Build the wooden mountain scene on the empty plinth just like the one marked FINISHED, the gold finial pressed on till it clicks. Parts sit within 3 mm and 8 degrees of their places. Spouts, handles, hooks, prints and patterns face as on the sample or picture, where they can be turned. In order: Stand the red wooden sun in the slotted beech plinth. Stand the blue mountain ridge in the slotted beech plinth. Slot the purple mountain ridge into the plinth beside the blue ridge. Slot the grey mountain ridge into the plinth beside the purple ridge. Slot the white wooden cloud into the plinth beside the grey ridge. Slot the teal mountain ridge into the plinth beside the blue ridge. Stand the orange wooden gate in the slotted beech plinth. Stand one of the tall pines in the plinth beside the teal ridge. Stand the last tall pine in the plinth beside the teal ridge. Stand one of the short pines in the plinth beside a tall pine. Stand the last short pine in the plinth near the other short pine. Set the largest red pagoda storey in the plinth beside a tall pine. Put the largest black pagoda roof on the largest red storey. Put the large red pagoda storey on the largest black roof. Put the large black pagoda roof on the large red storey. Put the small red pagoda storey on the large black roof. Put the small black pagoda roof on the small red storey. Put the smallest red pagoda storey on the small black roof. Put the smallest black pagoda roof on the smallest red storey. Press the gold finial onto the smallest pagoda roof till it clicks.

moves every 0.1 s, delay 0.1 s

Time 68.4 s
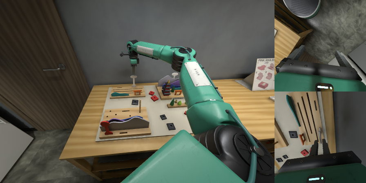C539 R493597431500600499492501600016e559543365 L372581255500600500417500444110e352547166 E466539

R500508499
R500515499
R501519499
R501519499
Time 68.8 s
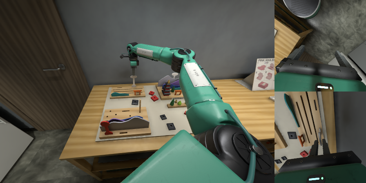C539 R493604431500600499492501600016e559545365 L372581255500600500417500444110e352547166 E466539

R501516499
R501511499
R501506499
R501502499
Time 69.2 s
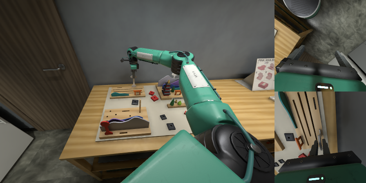C539 R493609431500600499492501600016e559548366 L372581255500600500417500444110e352547166 E466539

hold
hold
R501499499500500500484
hold
hold
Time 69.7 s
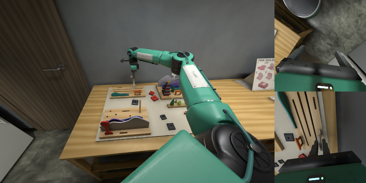C539 R493609431500600499492501600006e559548366 L372581255500600500417500444110e352547166 E466539

hold
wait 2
R500493499
R500487498
R500480496
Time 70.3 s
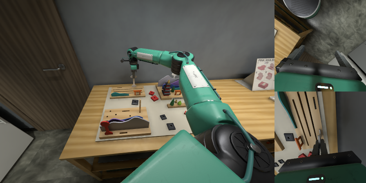C539 R493608431500600499492501600005e559547366 L372581255500600500417500444110e352547166 E466539

R500476492
R499470480
R498468468e516482494
R497467458
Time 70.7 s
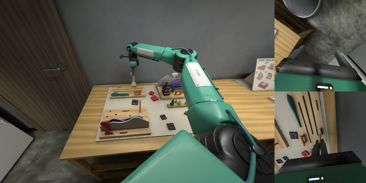C539 R493597425499600499492500600005e565541364 L372581255500600500417500444110e352547166 E466539

R496470454
R495474452
R495477451
R496478449
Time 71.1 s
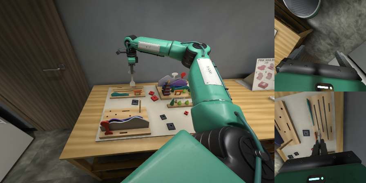C539 R490585406500600500492500600005e573535361 L372581255500600500417500444110e352547166 E466539

R496479448
R495481448e507487494
R495482448
R495483447499499500500
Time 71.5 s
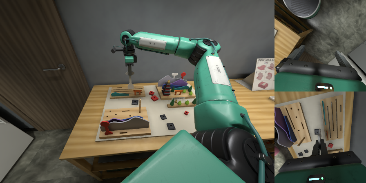C539 R488576383499600500492500600005e578530358 L372581255500600500417500444110e352547166 E466539

R495485447
R495487446
R495489446
R494491446e493486497
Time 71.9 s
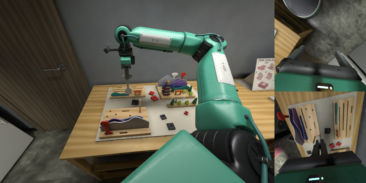C539 R486570361500600500491500600005e578526357 L372581255500600500417500444110e352547166 E466539

R494493445
R494496444
R495501445
R495509447
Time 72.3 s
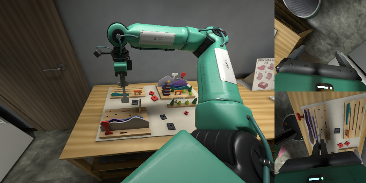C539 R483568337500600500491500600005e573520356 L372581255500600500417500444110e352547167 E466539

R495516450e479490500
R496528459e479495502
R497538472e481504505
R499545485
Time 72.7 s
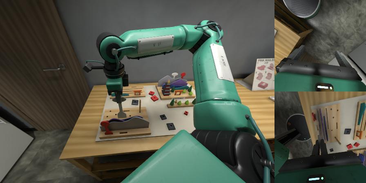C539 R481578318500600500491500600005e565518357 L372581255500600500417500444110e352547167 E466539

R501545495
R502539498
R501530499
R501520499
